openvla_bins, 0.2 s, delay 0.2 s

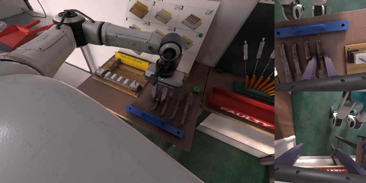R 432 207 129, 0 62 78, -79 -48 38, 128. L 96 34 531, 0 62 78, -88 -37 29, 28. Base. Head 38 52. Camera 453, 0 -62 -78

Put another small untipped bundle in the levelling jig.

128 128 128 128 128 128 255 128 123 121 128 128 128 0 128 128 128 128 128
